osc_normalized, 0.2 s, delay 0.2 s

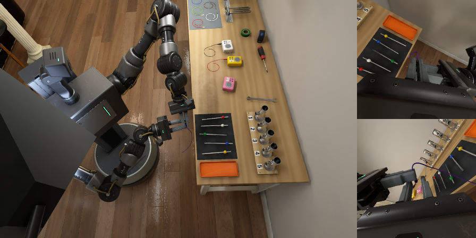R 463 292 175, 53 85 -3, 49 -33 -81, 23. L 476 290 194, 52 -31 -80, -50 -87 1, 6. Camera 766 16 1063, -34 28 -90, 72 69 -6

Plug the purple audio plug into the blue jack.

[0.000, 0.000, 0.000, 0.000, 0.000, 0.000, 1.00, 0.000, 0.000, 0.000, 0.000, 0.000, 0.000, 1.00]
